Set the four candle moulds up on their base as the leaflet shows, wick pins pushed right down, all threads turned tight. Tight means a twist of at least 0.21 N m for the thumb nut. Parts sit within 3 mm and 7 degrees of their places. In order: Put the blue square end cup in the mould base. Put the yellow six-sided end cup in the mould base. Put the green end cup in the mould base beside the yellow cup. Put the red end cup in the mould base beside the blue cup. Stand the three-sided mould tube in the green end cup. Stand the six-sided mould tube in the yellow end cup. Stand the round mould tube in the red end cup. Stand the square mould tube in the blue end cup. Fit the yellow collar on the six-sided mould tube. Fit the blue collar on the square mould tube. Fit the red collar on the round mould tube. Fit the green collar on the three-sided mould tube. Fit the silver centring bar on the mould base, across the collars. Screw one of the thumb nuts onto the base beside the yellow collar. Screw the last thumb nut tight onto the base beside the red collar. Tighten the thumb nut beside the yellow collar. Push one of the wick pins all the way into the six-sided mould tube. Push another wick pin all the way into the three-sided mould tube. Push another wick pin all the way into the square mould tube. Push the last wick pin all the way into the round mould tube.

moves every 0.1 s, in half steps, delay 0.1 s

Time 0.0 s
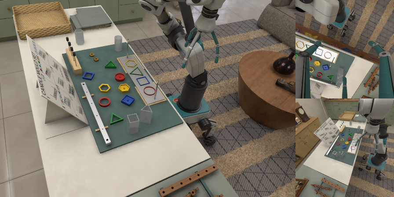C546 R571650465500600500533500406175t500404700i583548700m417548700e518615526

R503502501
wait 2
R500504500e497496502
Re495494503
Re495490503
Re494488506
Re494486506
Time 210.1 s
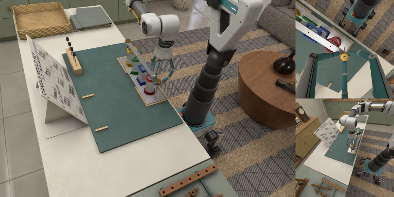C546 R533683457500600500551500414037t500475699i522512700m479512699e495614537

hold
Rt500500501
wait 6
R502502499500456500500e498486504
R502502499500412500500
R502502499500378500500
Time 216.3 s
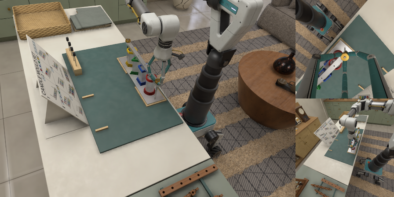C546 R533683457500600500417500444024t500483699i516509700m483510699e495609537

R502500499500644500500t500514496i481491493m518489493
R503500501500644500500e499494506
R503500501500644500500
R503500501500644500500t500515495i480491492m519488492
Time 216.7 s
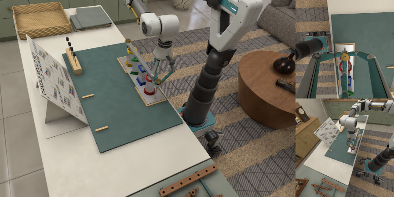C546 R533683457500600500402500519024t500483699i516509700m484509699e495610537

R503502501500644500500
R503502501500644500500
R503500501502644499500
R503500501502642499500i478491492
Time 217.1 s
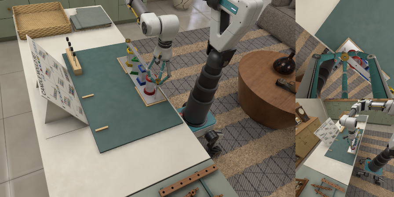C546 R533683457500600499444501583023t500483699i516509699m484509699e495610537

R503500501502642499500t500517495i477490491m520487492
R503500501501644502500
R503500501501644502500
R504500499500644500500
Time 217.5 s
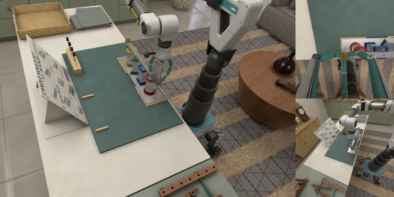C546 R532683457501600500519500598023t500483699i516509699m484509699e495611537

R504500499500644500500e499496503
R503500501500644500500
R504500499502644499500
R504502499502644499500m522488491
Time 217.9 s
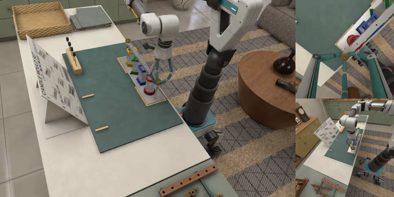C546 R532683457500600499583500556023t500483699i516509699m483509699e495612537

R504500499500644500500
R504500499500642500500
R504500499500642500500
R504500499500644500500
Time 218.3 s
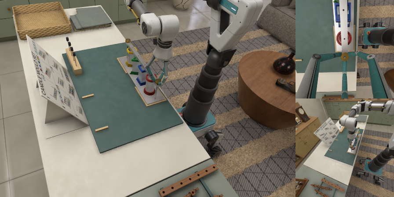C546 R532683457500600500598500481023t500483699i516509699m484509699e495613537

R504500499500636500500t500512496i483493494m516491494
R504500499500600500500t500504499i494497498m506497498
R504500499500558500500t500499500i501500500m499500500
Rt500499500i501501500m499500500
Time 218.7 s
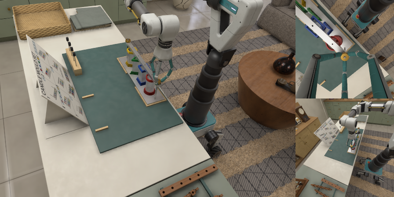C546 R532683457500600500561500421024t500482699i516509699m483509699e495614537

Rt500498500i501501500m499500500
Rt500498500i502501500m499501500
Rt500494500i505503500m496503500
Rt500494500i505503500m495503500
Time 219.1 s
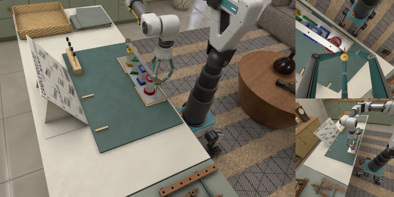C546 R533683457500600500552500414029t500479700i518510700m481511700e495614537

Rm497502500
hold
hold
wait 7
R502500499500486500500e497488507
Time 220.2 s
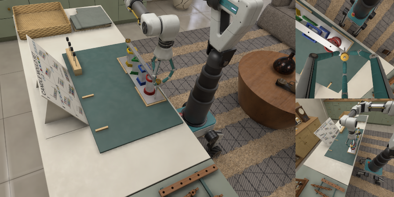C546 R533683457500600500552500414040t500474700i523513700m477513700e495614537

R501500497500468500500
R501500497500430500500
R502502499500394500500
R502502499500368500500
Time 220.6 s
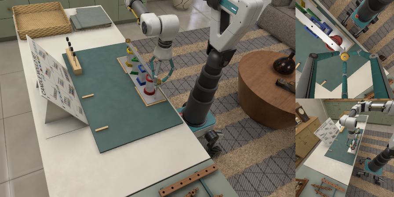C546 R532683457500600500570500428040t500474700i523513700m477513700e495613537

R502502499500356500500
R502500499498352501500
R504500499498350501500
R504500499498350501500
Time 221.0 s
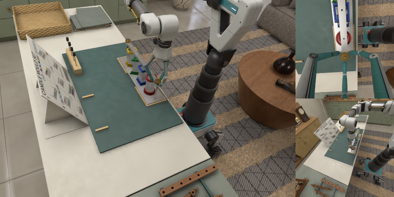C546 R532683457500600500600500497040t500474700i523513700m477513700e495613537

R504502499501350502500
R502502499501350502500e498484501
R502502499500350500500
R502502499500350500500
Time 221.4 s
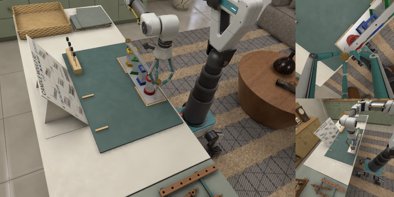C546 R532683457500600500570500571040t500474700i523513700m477513700e495612537

R503502501500350500500
R502500499498350501500
R503500498498350501500
R502500499500350500500
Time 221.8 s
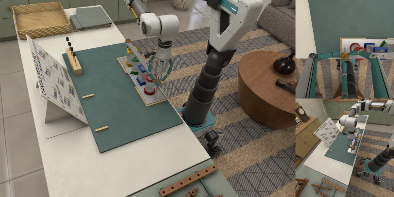C546 R532683457500600500496500600040t500474700i523513700m477513700e495611537

R503502501500350500500
R503502501500348500500
R503502501500348500500e499486503
R502502499500348500500
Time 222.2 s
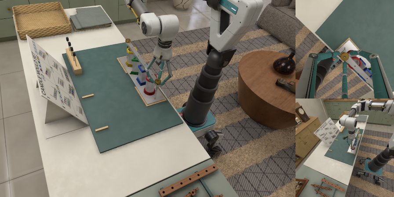C546 R532683457500600500424500565040t500474700i523513700m477513700e495610537

R503502498500350500500
R503502498500350500500
R503502498500350500500
R502500499498350501500
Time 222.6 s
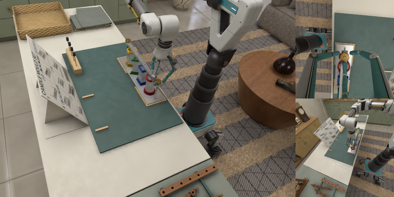C546 R532683457500600501401500488040t500474700i523513700m477513700e495609537

R503500501500350500500
R503500501500350500500
R504502499500350500500
R503502498500350500500
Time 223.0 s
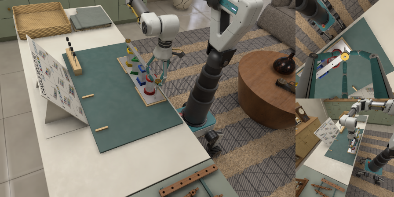C546 R532683457500600500441500419040t500474700i523513700m477513700e495609537

R503502498500356500500
R502502499500394500500e499488503
hold
hold
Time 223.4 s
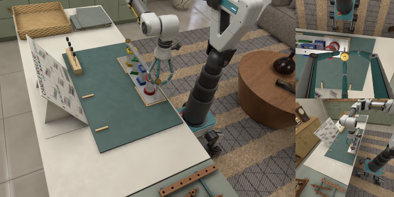C546 R532683457500600500508500400040t500474700i523513700m477513700e495609537

Rt500503500i497499500m503498500
Rt500505500i495498500m505497500
Rt500505500
Rt500505500i496497500m505497500
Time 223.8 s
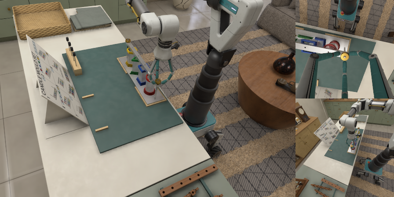C546 R532683457500600500514500401032t500477700i519511700m480511700e495608537

Rt500505500i496497500m505497500
Rt500505500i496497500m505497500
Rt500503499i496498499m504498499
Rt500509496i488493495m512493495
Rt500515494i481489492m519489492
Rt500517494i479488491m521487491
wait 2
R502500499500542500500
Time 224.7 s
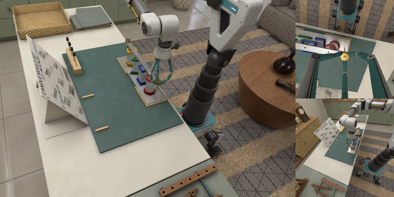C546 R532683457500600500514500401024t500482699i516509699m485509699e495608537

R502500499500586500500
R502500499500622500500
R504500499500636500500t500511497i485493495m513490495
R504500499500640500500
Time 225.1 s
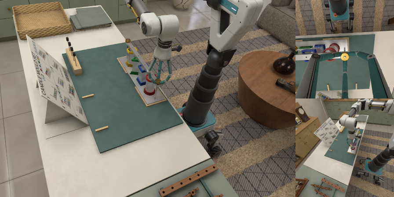C546 R532683457500600500479500402023t500482699i516508699m485510699e495608537

R504500499500642500500
R502500499500644500500m513489494
R502500499500644500500
R502502499500644500500
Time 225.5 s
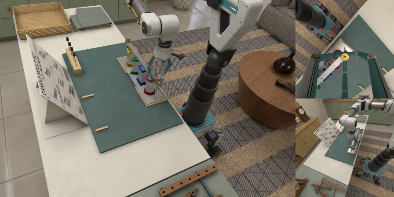C546 R532683457500600500417500444024t500481699i516509699m485510700e495609537

R503502498500644500500e499496503
R503500498500644500500
R503500498500644500500
R502500499500644500500
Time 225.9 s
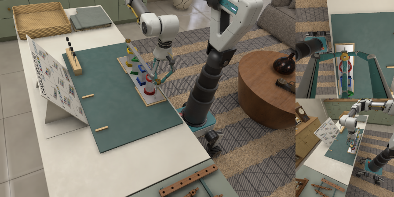C546 R532683457500600500402500519024t500481699i516509699m484509699e495609537

R502500499500644500500
R502500499500644500500
R502502499500642500500m515489494
R502502499500642500500
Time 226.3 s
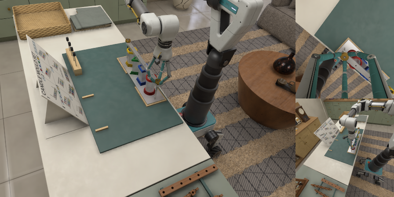C546 R532683457500600500444500583024t500481699i515509699m484509699e495610537

R502500499500644500500t500512496i485492494m516488493e499496503
R502500499502644499500t500514496i483490493m518487492
R502500499502644499500t500516495i481489492m520486491
R503500498500644500500i480489492m521486491
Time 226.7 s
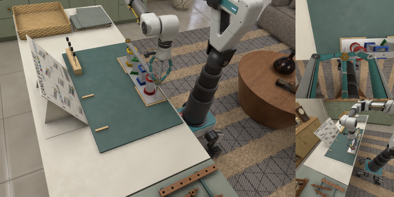C546 R532683457500600500519500598024t500481699i515509699m484509699e495611537

R503500498500644500500
R504500499500644500500
R502502499500644500500
R502502499500644500500t500513497i483491494m517487493
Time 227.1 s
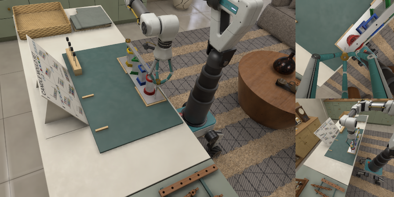C546 R532683457500600500583500556023t500482699i515509699m484509699e495612537

R502500499500644500500t500510497i486493495m514488494e499498503
R502500499500642500500
R502502499502642499500
R502502499502644499500t500511497i485492495m515488494
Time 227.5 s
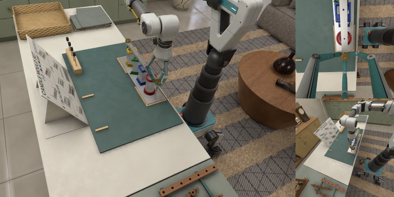C546 R532683457500600499598500481024t500482699i516509699m484509699e495613537

R502502499502638499500t500509497i488493496m512490495
R502500499500600500500t500503499i496498499m504497499
R502500499500558500500t500499500i500501500m499500500
Rt500499500i501501500m499501500
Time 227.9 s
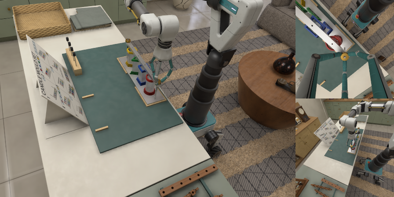C546 R532683457500600500561500420025t500481699i516509699m484510699e495614537

Rt500498500i501501500m498500500
Rt500498500i501501500m498501500
Rt500495500i504503500m495502500
hold
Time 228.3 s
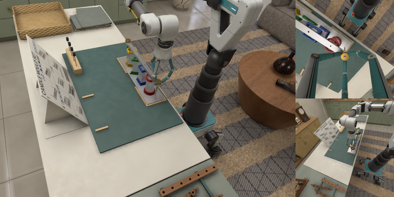C546 R532683457500600500552500414030t500479699i519510700m482511700e495614537

hold
Rm498501500
Ri501500500
hold
Rt500499501
hold
Rt500499500
hold
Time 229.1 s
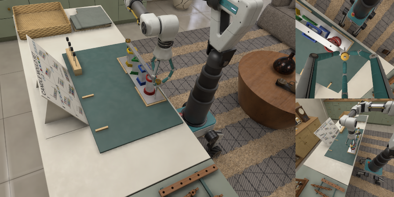C546 R532683457500600500552500414040t500473699i523513700m477513700e495614537

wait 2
R504502499501486502500
R506502501501468502500
R504502499501430502500
R504502499500396500500
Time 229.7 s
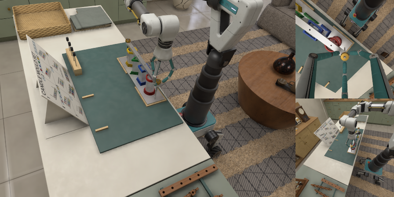C546 R532683457500600500560500420040t500473699i523513700m477513700e495614537

R502500499500370500500
R502500499500360500500e497482507
R502500499500354500500
R503502501500352500500
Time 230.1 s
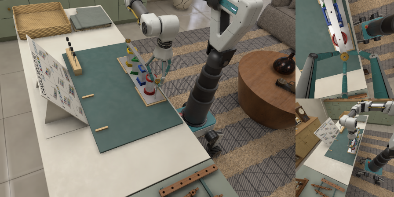C546 R532683457500600500597500476040t500473699i523513700m477513700e495613537

R504502499500352500500
R504502499498352501500
R503502498498352501500
R502502499500352500500
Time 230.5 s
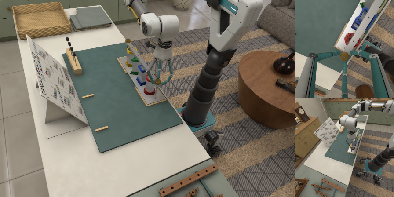C546 R533683457500600500584500554040t500473699i523513700m477513700e495612537

R502502499500352500500
R502500499500352500500
R503500501500352500500
R503500501500352500500
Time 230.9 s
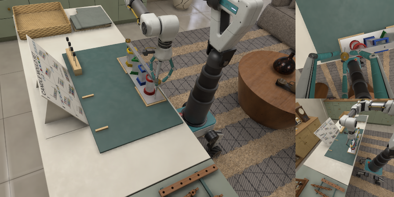C546 R532683457500600500519500598040t500473699i523513700m477513700e495611537

R503502501500352500500e499486503
R503502498498350501500
R503502498498350501500
R503502498500352500500
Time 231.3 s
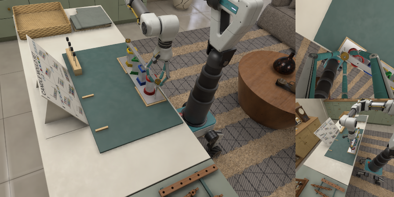C546 R533683457500600500442500581040t500473699i523513700m477513700e495610537

R502502499500352500500
R502502499500352500500
R502500499500352500500
R503500501500352500500
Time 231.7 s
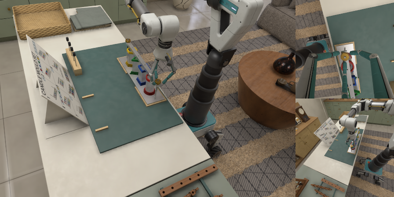C546 R533683457500600500401500514040t500473699i523513700m477513700e495610537

R503500501500352500500
R504502499500352500500
R502502499500352500500
R503502498500352500500e498488504
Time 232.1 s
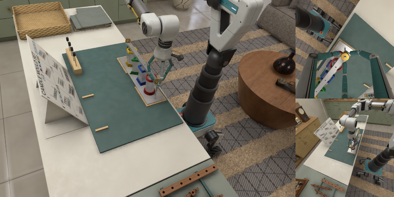C546 R533683457500600500422500438040t500473699i523513700m477513700e495609537

R502502499500352500500
R503502498500358500500
R503502501500396500500
R503500501500440500500
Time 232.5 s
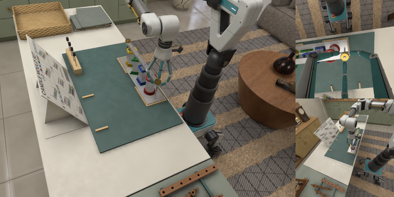C546 R533683457500600500489500401040t500473699i523513700m477513700e495608537

hold
Rt500502500i497498500m503498500
Rt500505500i495497500m505497500
hold
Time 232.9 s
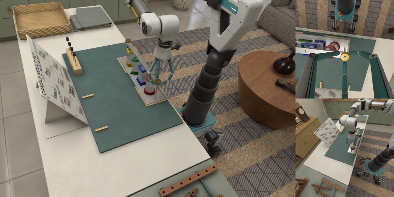C546 R533683457500600500506500400037t500474699i521512700m478513700e495608537

Rt500505500i495497500m505497500
Rt500505500i495497500m505497500
Rt500505500i495497500m501499500
Rt500501500i498499499m502499499
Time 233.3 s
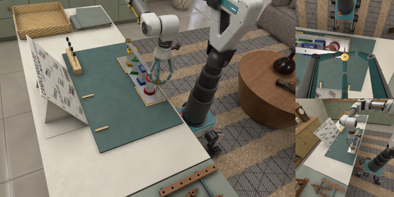C546 R533683457500600500506500400027t500481700i517509700m482510700e495608537

Rt500506498i490495496m510494496
Rt500512496i483491493m518490493
Rt500511496m517490494
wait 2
R502502499500538500500t500516495i478487491m523487491
R502502499500576500500t500518493i475485489m526485489
R502502499500606500500t500519494i474485489m526484489
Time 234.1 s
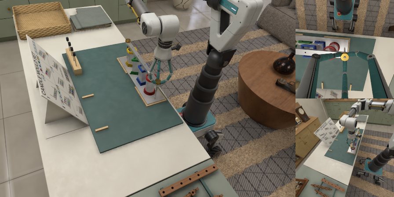C546 R533683457500600500497500400023t500482699i516508699m484511699e495608537

R504502499500618500500i472487489m524482489
R504502499500622500500t500516495i474489490m521483491
R503502498500624500500
R502502499500624500500e499494506
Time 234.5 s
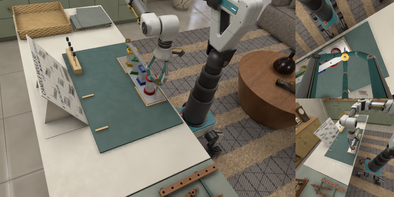C546 R533683457500600500439500421023t500482698i516508699m485511699e495609537

R502500499500626500500
R503500501500626500500i474490490m521483490
R503502501502622499500
R503502501502608499500
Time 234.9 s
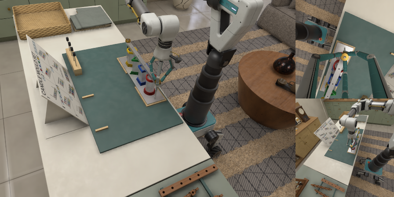C546 R533683457500600500403500478023t500482698i516508699m485510699e495609537

R503500501500592500500t500518494i472489489m523481490
R503500501501580502500t500521493i469487487m526480488
R503500501501574502500t500523491i466485485m529478485
R503500501500572500500t500525491i464485484m530477485
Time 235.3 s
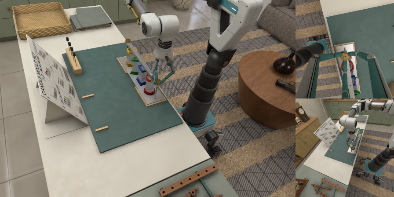C546 R532683457500600500404500529023t500482698i516508699m485510699e495609537

R503500501500570500500
R503500501500570500500t500524491i465485484m531477484
R504500502500570500500
R504500502500570500500
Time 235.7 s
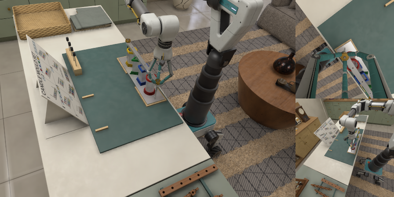C546 R532683457500600500422500563023t500482698i515508699m485510699e495610537

R504500502500570500500
R503500501500570500500
R503500501500570500500
R506500501500570500500m530476484e499492503
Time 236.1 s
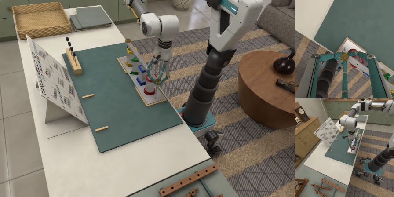C546 R532683457500600500452500587023t500482698i515508699m485510699e495611537

R506500501500568500500
R504500499502568499500
R504500499502570499500
R504500499500570500500
